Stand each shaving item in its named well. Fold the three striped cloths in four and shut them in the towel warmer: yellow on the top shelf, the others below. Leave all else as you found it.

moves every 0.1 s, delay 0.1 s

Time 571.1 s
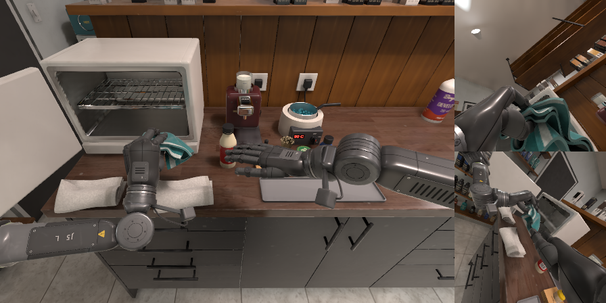C540 R516602343470594517419466548030t556604574i527643597m504653602r482645597l460623585e620564282 L455584363500515599501599485005t515468625i524448626m506447626r490457556l478458551e384582285 E500539

B530529500
B521519500
B510509500
hold
hold
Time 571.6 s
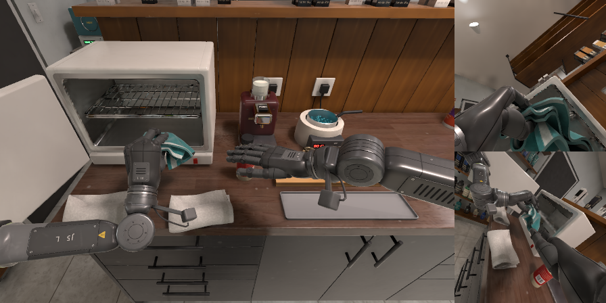C540 R516602342470594517419466548030t556604574i527643597m504653602r482645597l460623585e620564283 L455584362500515599501599485005t515468625i524448626m506447626r490457556l478458551e383582287 E500539

hold
hold
hold
hold
hold
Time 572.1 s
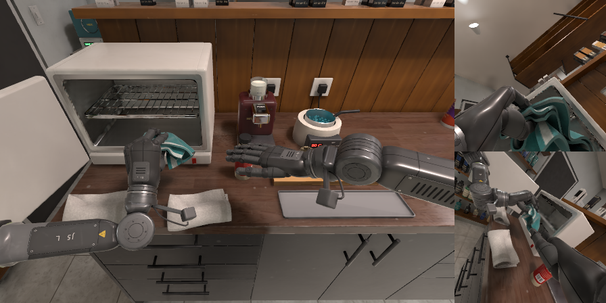C540 R516602343470594518419465548030t556604574i527643597m504653602r482645597l460623585e618564285 L455583363500515599500599485005t515468625i524448626m506447626r490457556l478458551e381582288 E500539

hold
hold
hold
hold
L499499502
L498499503
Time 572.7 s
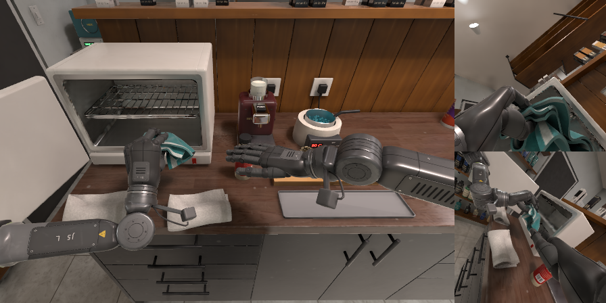C539 R516602343470594518419465548030t556604574i527643597m504653602r482645597l460623585e618564285 L455583363500515599500599485005t515468625i524448626m506447626r490457556l478458551e381582288 E500539

L498499504
L498500504500499500500
L498499505
L498499505
L497499505
